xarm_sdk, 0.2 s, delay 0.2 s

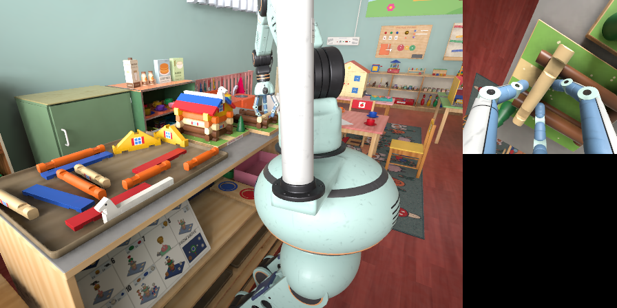R 308 -479 888, -17 1 -99, 99 0 -17, 45, tips 0 -30 147, 26 16 147, -26 16 147. Base. Camera -218 603 1197, 51 -76 -40, -83 -56 1
arm.set_servo_cartesian([307.6, -479.1, 888.0, -170.2, -0.6, 89.8])
arm.set_gripper_position(266)
arm.move_thumb(0.0, -29.7, 146.7)
arm.move_index(26.2, 15.7, 146.8)
arm.move_middle(-26.4, 15.6, 146.6)
base.move(0.0, 0.0, 0.0)

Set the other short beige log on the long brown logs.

arm.set_servo_cartesian([314.3, -478.7, 905.7, -170.2, -0.6, 89.8])
arm.set_gripper_position(258)
arm.move_thumb(0.0, -29.4, 146.7)
arm.move_index(26.0, 14.6, 146.7)
arm.move_middle(-26.4, 15.4, 146.6)
base.move(0.1, 0.2, 0.0)
